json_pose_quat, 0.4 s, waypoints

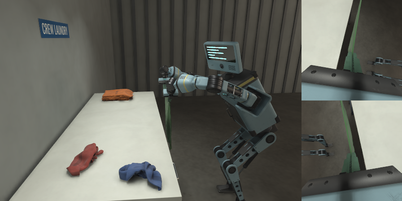R 614 -267 1013, 0 50 -87, 100 1 1, 3. L 610 3 1008, 0 -64 -77, -100 0 1, 3. Base. Camera 823 1559 1489, -4 -95 -29, -100 5 -2
{"right": {"position": [0.614, -0.267, 1.013], "rotation": [0.182, -0.678, -0.688, -0.183], "gripper": 0.003}, "left": {"position": [0.610, 0.003, 1.008], "rotation": [0.240, 0.667, -0.663, 0.238], "gripper": 0.003}, "base": [0.000, 0.000, 0.000]}

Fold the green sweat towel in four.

{"right": {"position": [0.644, -0.270, 0.964], "rotation": [0.180, -0.679, -0.688, -0.183], "gripper": 0.000}, "left": {"position": [0.639, 0.005, 0.960], "rotation": [0.240, 0.667, -0.664, 0.239], "gripper": 0.000}}
